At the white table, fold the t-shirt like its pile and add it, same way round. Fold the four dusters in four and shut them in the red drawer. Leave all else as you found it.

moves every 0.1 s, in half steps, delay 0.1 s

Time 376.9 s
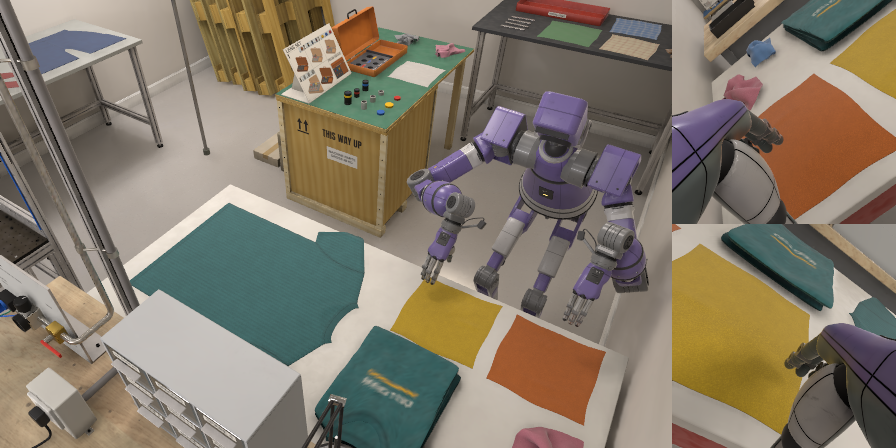C542 R580803532500600500438500421096t515488623i521606624m504606625r487607622e575783619 L666786481500600500562500579096t515512623i521394624m504394625r487393622e723796516

hold
E490495
E464482
E431466
E402452
E390446
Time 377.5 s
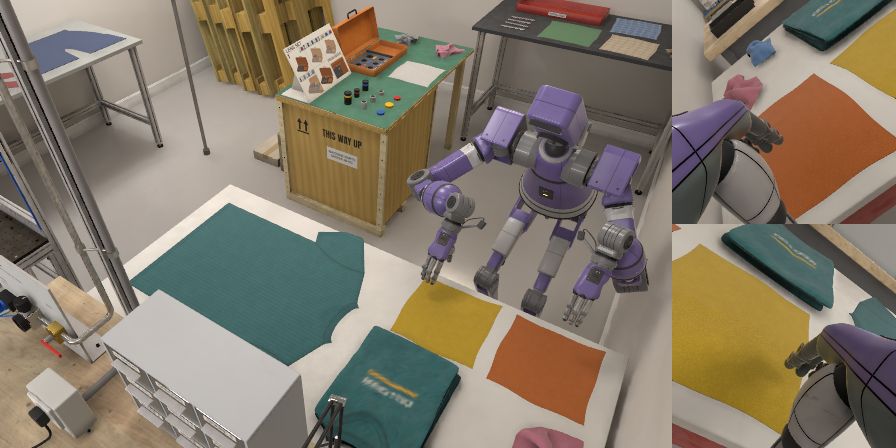C542 R580803532500600500438500421096t515488623i521606624m504606625r487607622e575783619 L666786481500600500562500579096t515512623i521394624m504394625r487393622e723796516

E397449
E424462
hold
hold
hold
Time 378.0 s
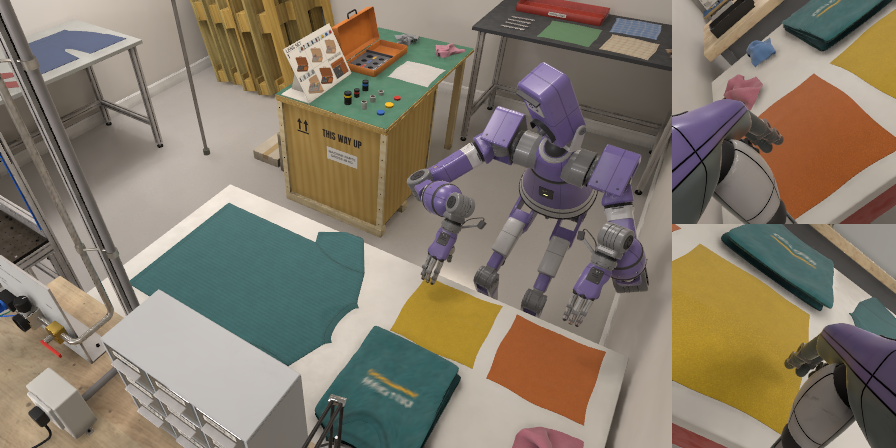C542 R580803532500600500438500421096t515488623i521606624m504606625r487607622e575783619 L666786481500600500562500579096t515512623i521394624m504394625r487393622e723796516

hold
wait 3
E500509
E500533
E500565
E500594
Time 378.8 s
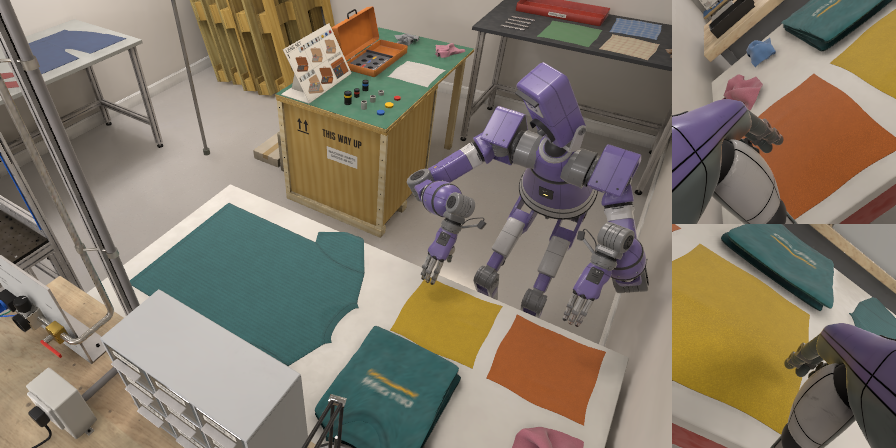C542 R580803532500600500438500421096t515488623i521606624m504606625r487607622e575783619 L666786481500600500562500579096t515512623i521394624m504394625r487393622e723796516

E500607
E500599
E500571
hold
hold
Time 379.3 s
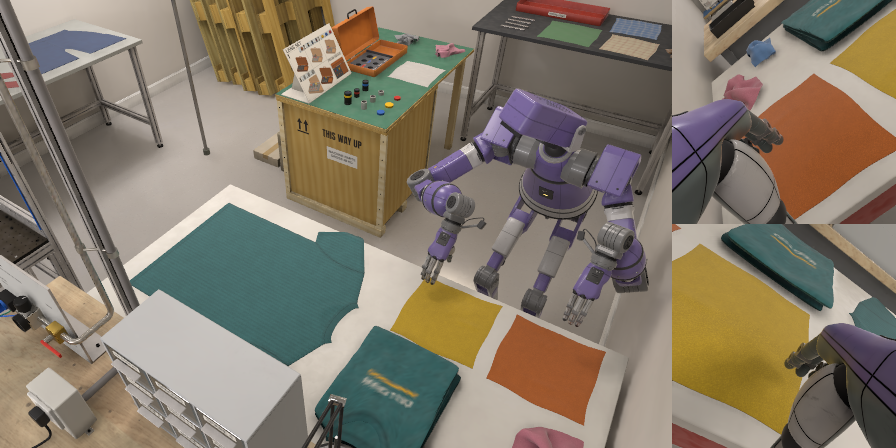C542 R580803532500600500438500421096t515488623i521606624m504606625r487607622e575783619 L666786481500600500562500579096t515512623i521394624m504394625r487393622e723796516

hold
hold
hold
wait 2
R500494500 L500494500
R500482500e513502495 L500482500e507478499
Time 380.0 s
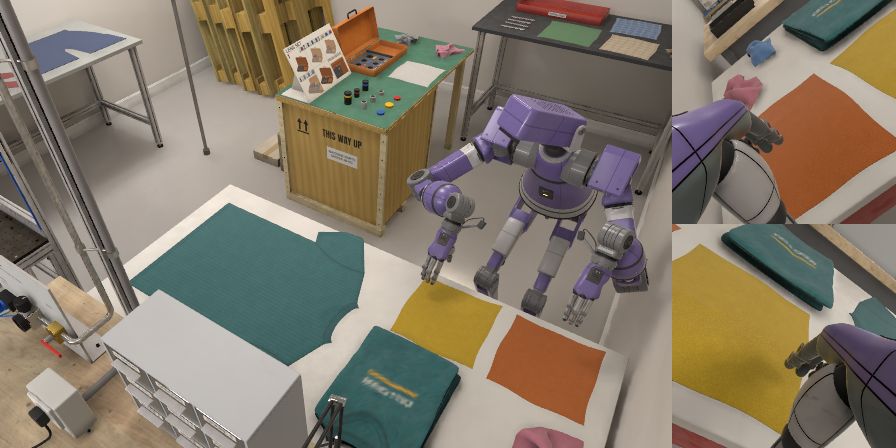C542 R580802532500600500438500421096t515488623i521606624m504606625r487607622e575783619 L666786481500600500562500579096t515512623i521394624m504394625r487393622e723796516

R500464500e523496492 L500466500e513460499
R500452500e523484490 L500452500e512448498
R500444500499500502500e520474489 L500444500500500500500e507444494
R501448498e516470492 L500448500e506448496
R500454500e514470493 L500454500e506452500
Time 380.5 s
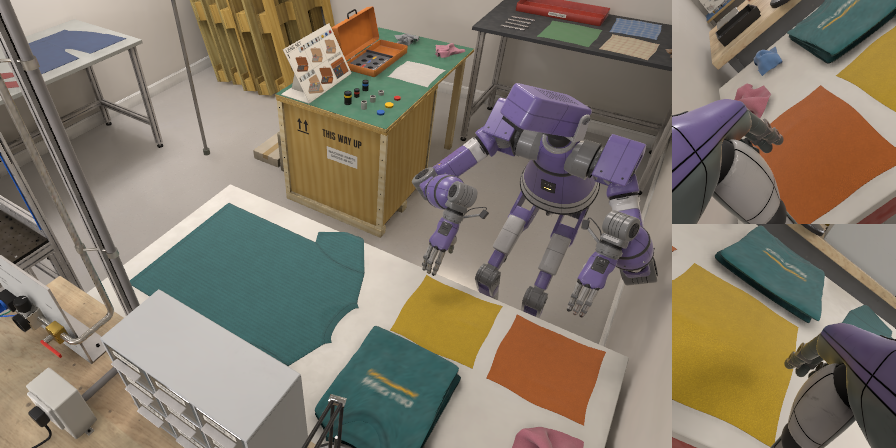C542 R580790532499600499438499421096t515488623i521606624m504606625r487607622e580780617 L666774481500600500562500579096t515512623i521394624m504394625r487393622e725785514

R498458499e515470495 L500458500e508454501
R500458500e515470495 L500456500e508454501
R500458500e518470494 L500458500e507454503
R500468500e519474497 L500466500e512458507
R500480500501500498500e522480500 L500480500e517464511
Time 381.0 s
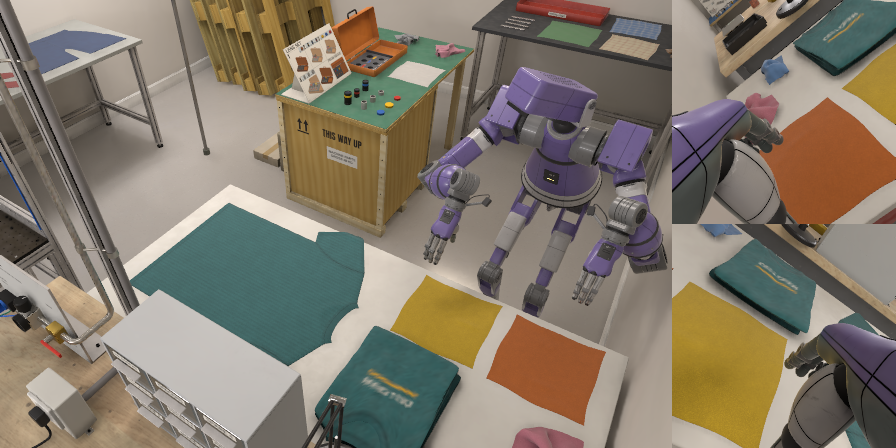C542 R580779532499600499438499421096t515488623i521606624m504606625r487607622e584771615 L666762481500600500562500579096t515512623i521394624m504394625r487393622e727772514

R502496501e518496499 L500496500e514482508
Re510504497
hold
hold
hold
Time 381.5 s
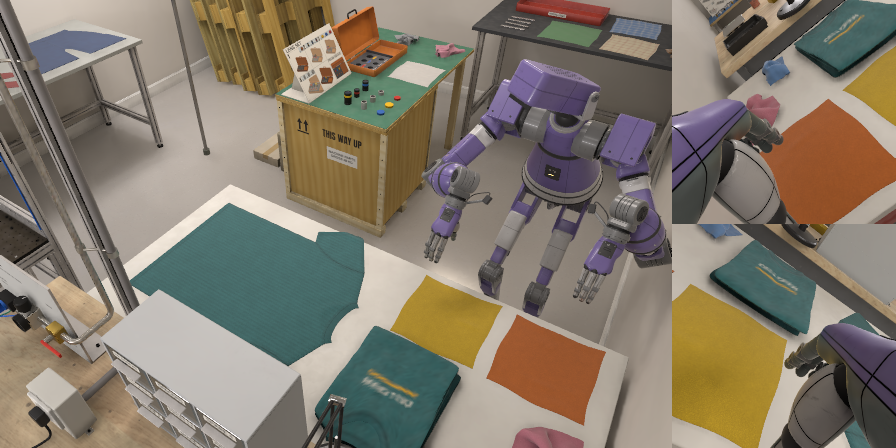C542 R580778532500600500438500421096t515488623i521606624m504606625r487607622e588770615 L666761481500600500562500579096t515512623i521394624m504394625r487393622e729767516

hold
B501499500
B501497500
B502495500
B503493501
B504492501
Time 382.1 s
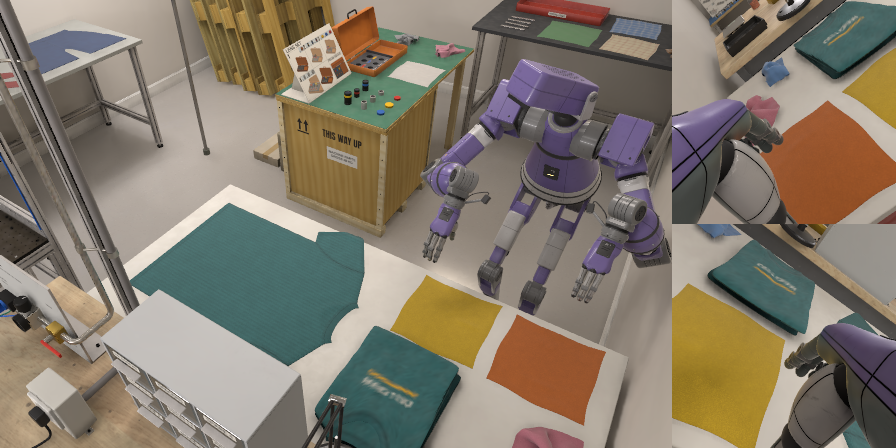C542 R579778533500600500438500421096t515488623i521606624m504606625r487607622e586770615 L664761481500600500562500579096t515512623i521394624m504394625r487393622e728767516

B505490501
B506488500
B507486501
B508484501
B508482501
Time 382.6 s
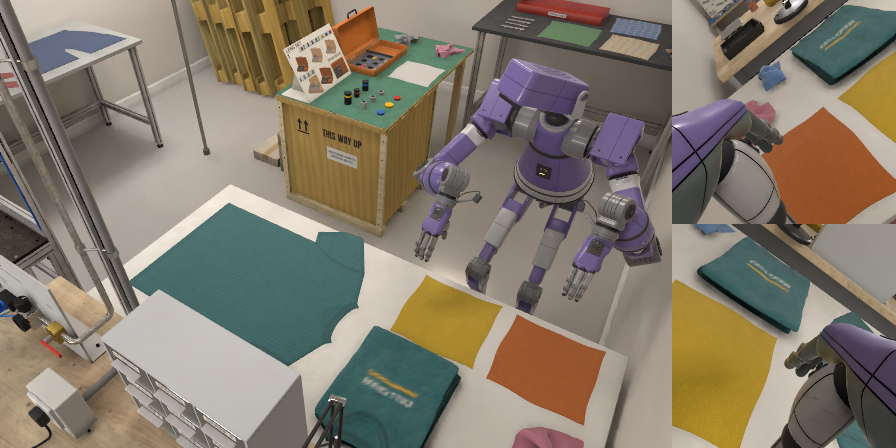C542 R572778534500600500439500421096t515488623i521606624m504606625r487607622e580770616 L658761483500600500561500579096t515512623i521394624m504394625r487393622e722767517

B509481501
B510479501
B511477501
B511476502
B512474502
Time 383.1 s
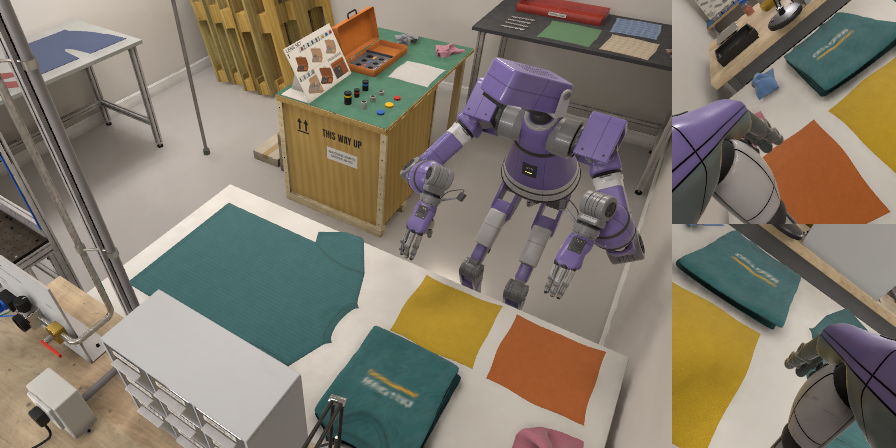C542 R560778536500600500439500421096t515488623i521606624m504606625r487607622e568770618 L646761485500600500561500579096t515512623i521394624m504394625r487393622e711767520

B513473502
B514472501
B514470502
B515469502
B515468502
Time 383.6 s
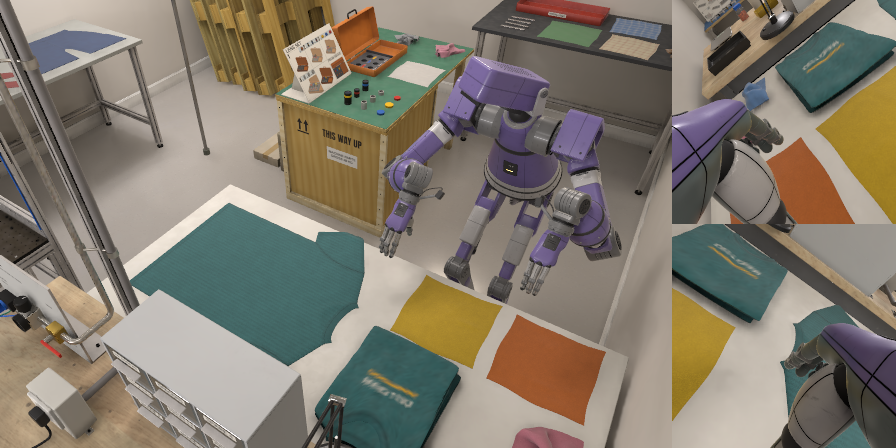C542 R543778539500600500439500420096t515488623i521606624m504606625r487607622e549770622 L629761489500600500561500580096t515512623i521394624m504394625r487393622e692767525

B516467502
B517465502
B517464502
B517464502
B518462503
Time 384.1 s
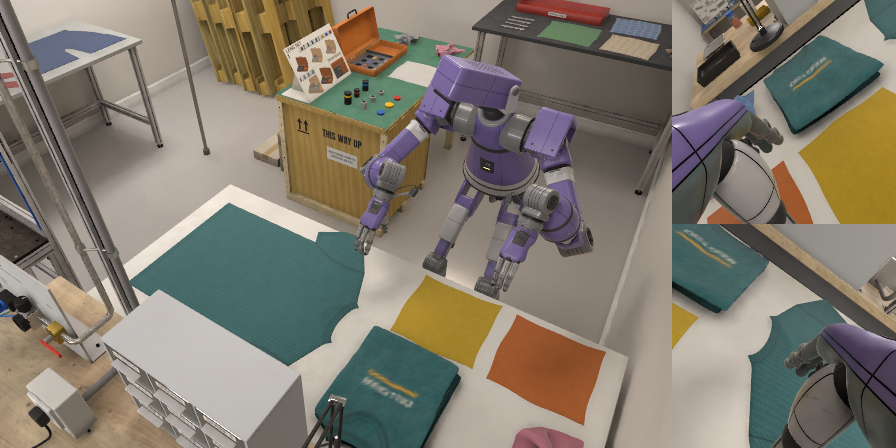C542 R525778542500600500440500420096t515488623i521606624m504606625r487607622e533770624 L612761493500600500560500580096t515512623i521394624m504394625r487393622e676767528

B518461503
B518460502
B519461502
B519461502
B519460503
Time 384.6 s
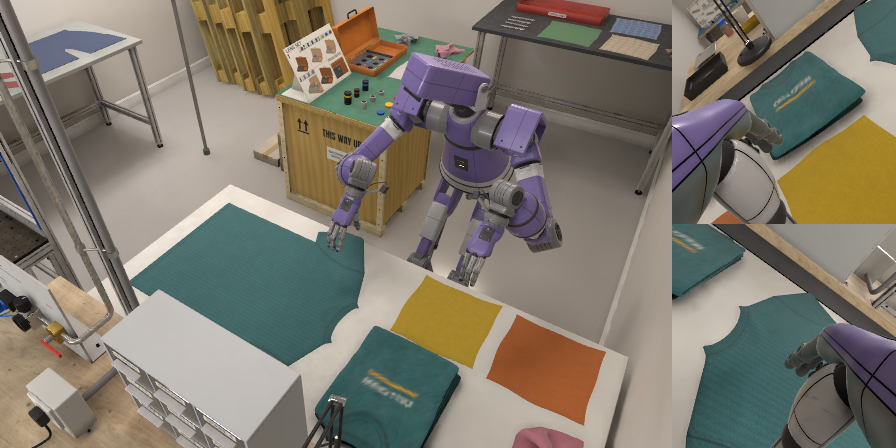C542 R501778546500600500441500419096t515488623i521606624m504606625r487607622e506770629 L588761497500600500559500581096t515512623i521394624m504394625r487393622e650767534

B519459503
B520459503
L500500500 B520459502
B520458502
B520458502
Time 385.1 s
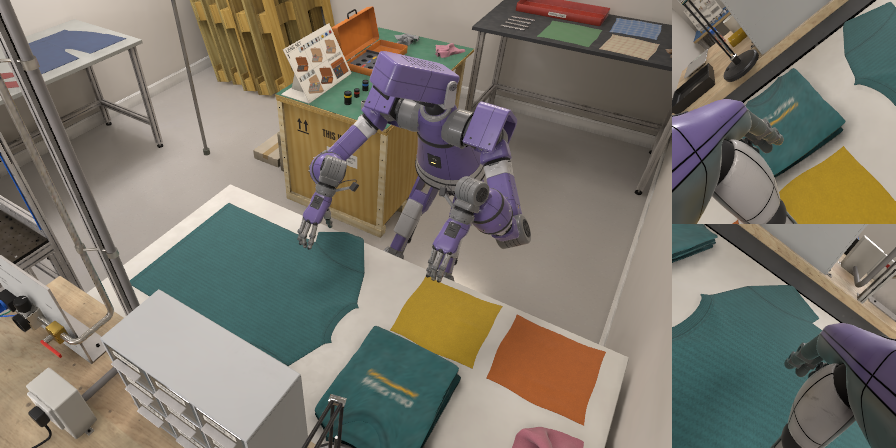C542 R480778549500600500442500419096t515488623i521606624m504606625r487607622e487770632 L568761501500600500558500581096t515512623i521394624m504394625r487393622e632767538

B519459503
B519459503
B520459503
B519460502
B519460502
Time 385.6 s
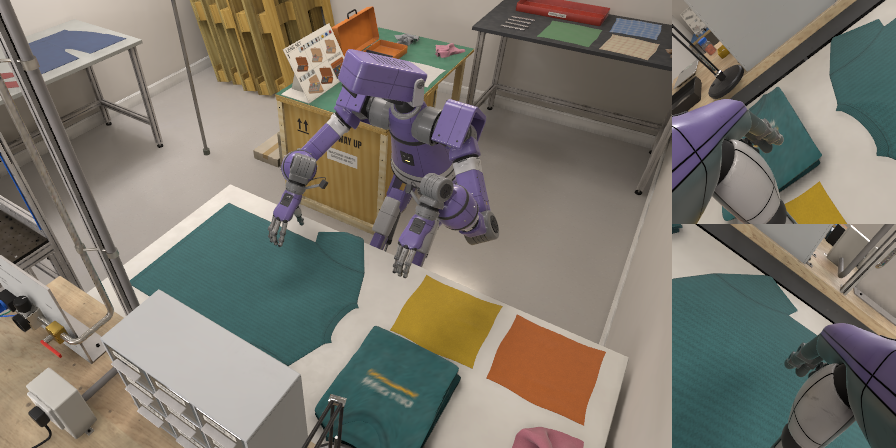C542 R454778553500600500442500418096t515488623i521606624m504606625r487607622e458770636 L543761506500600500558500582096t515512623i521394624m504394625r487393622e604767544

B519461502
B518462503
B518462503
B518463502
B518463502
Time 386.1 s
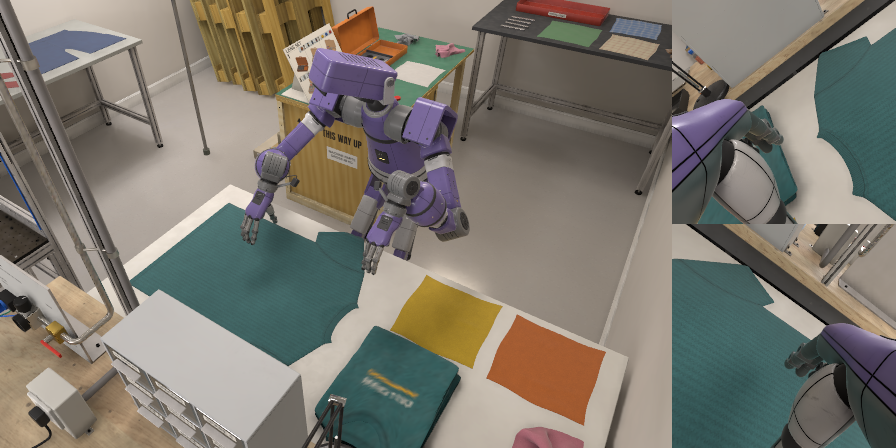C542 R435778555500600500443500418096t515488623i521606624m504606625r487607622e440770638 L524761509500600500557500582096t515512623i521394624m504394625r487393622e587767547

B516465502
B516465502
B516467502
B515468502
B515469502
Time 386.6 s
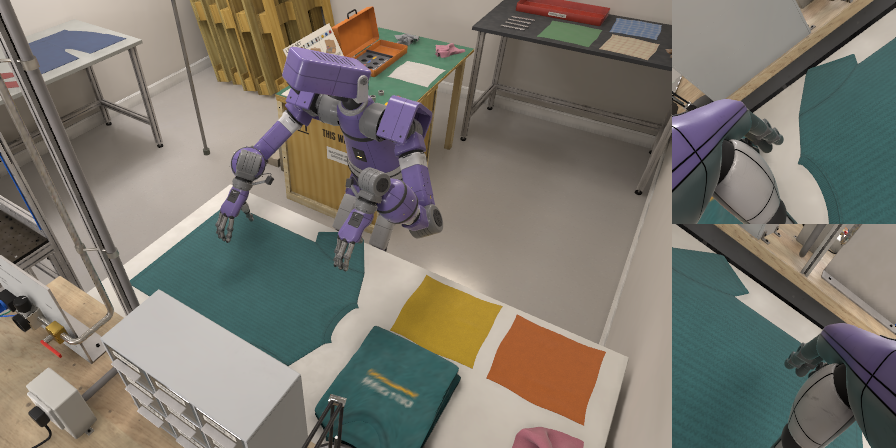C542 R415778558500600500444500417096t515488623i521606624m504606625r487607622e419770641 L504761513500600500556500583096t515512623i521394624m504394625r487393622e567767551

B514471502
B513472502
B512473501
B512475501
B511477502
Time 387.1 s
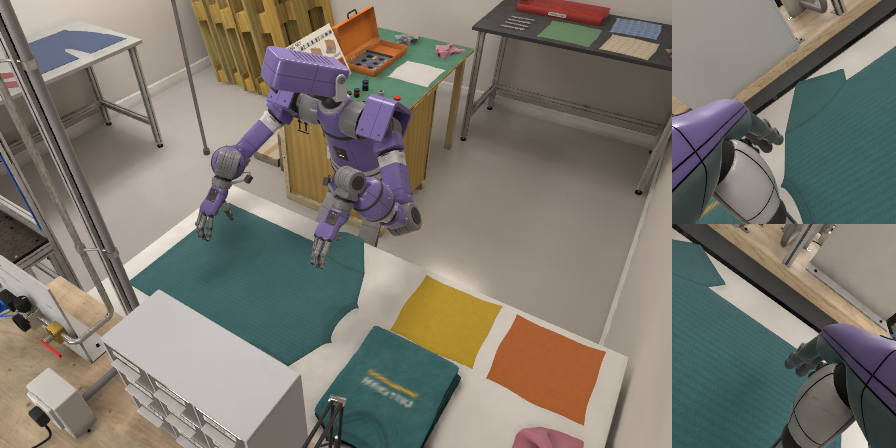C542 R399778560500600500444500417096t515488623i521606624m504606625r487607622e401770643 L488761515500600500556500583096t515512623i521394624m504394625r487393622e550767554

B511478502
B510480501
B509481501
B508483501
B507485501
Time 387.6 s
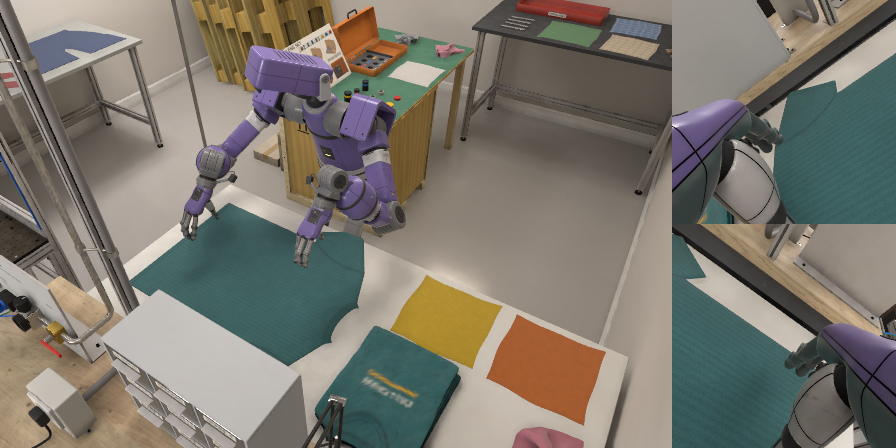C542 R386778561500600500445500417096t515488623i521606624m504606625r487607622e387770644 L475761517500600500555500583096t515512623i521394624m504394625r487393622e536767557

B506486501
B506488501
B505490500
B504492500
B503494500
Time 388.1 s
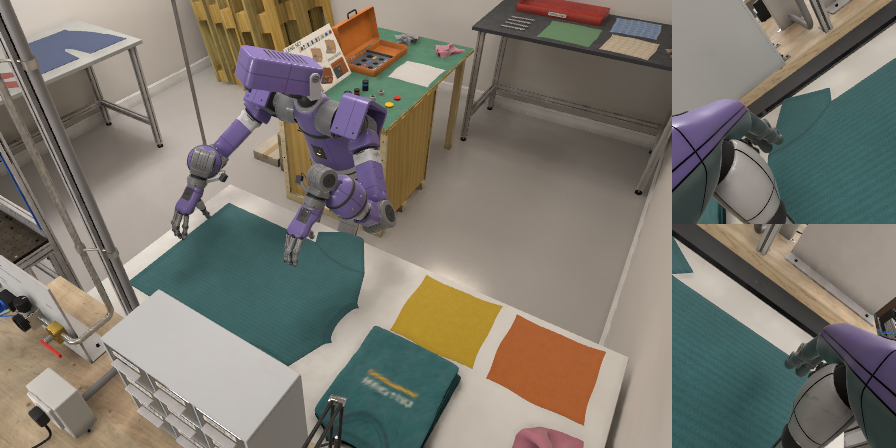C542 R380778562500600500445500417096t515488623i521606624m504606625r487607622e381770645 L469761518500600500555500583096t515512623i521394624m504394625r487393622e530767558

B502495501
hold
hold
hold
hold
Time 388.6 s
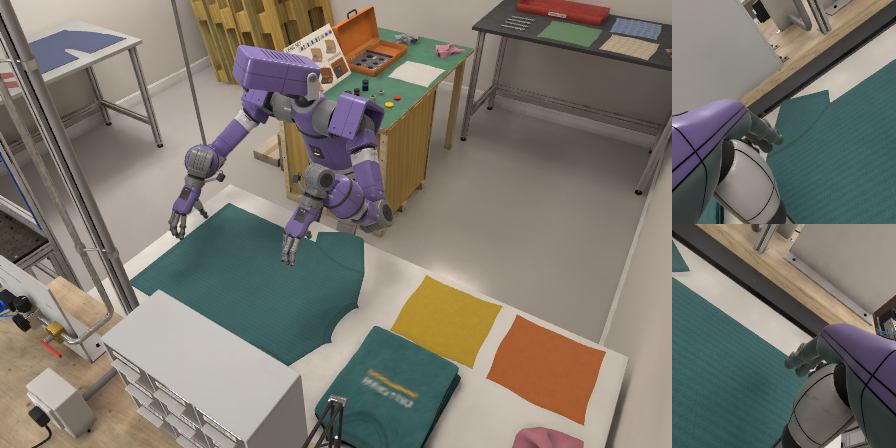C542 R378778562500600500445500416096t515488623i521606624m504606625r487607622e379770645 L468761518500600500555500584096t515512623i521394624m504394625r487393622e528767558

hold
E501499
E514494
E541485
E573474
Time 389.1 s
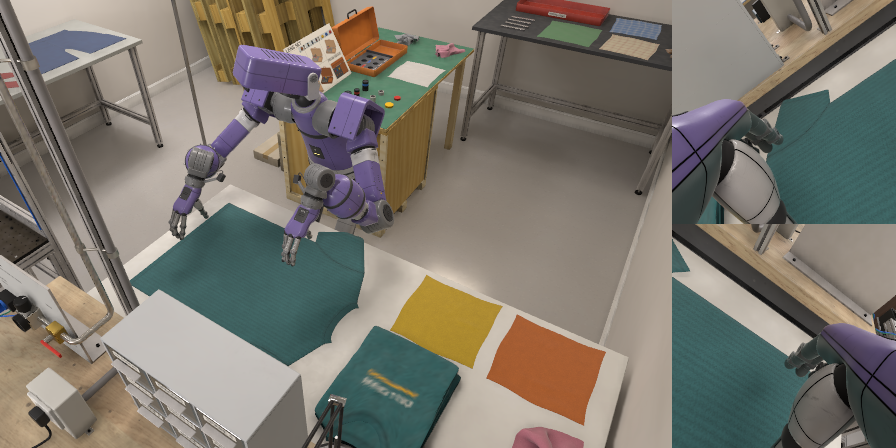C542 R378778562500600500445500416096t515488623i521606624m504606625r487607622e379770645 L468761518500600500555500584096t515512623i521394624m504394625r487393622e528767558

E596466
E599465
E579471
E548483
hold
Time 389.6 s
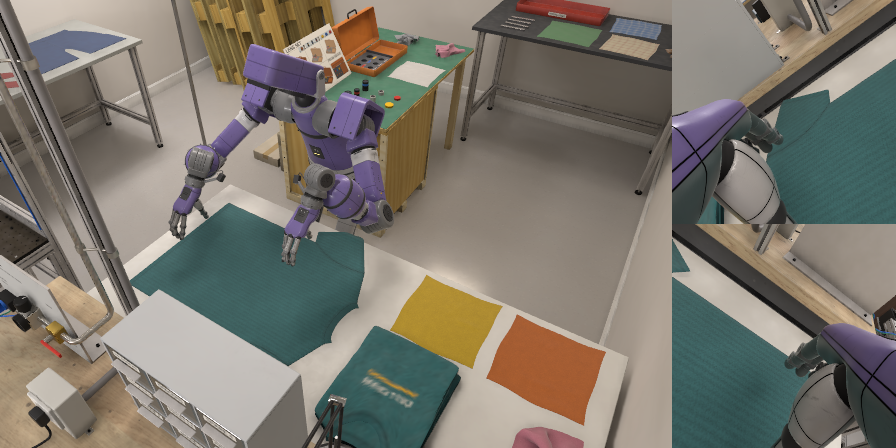C542 R378778562500600500445500416096t515488623i521606624m504606625r487607622e379770645 L468761518500600500555500584096t515512623i521394624m504394625r487393622e528767558

hold
hold
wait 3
B503501500
B513503500
B529506499
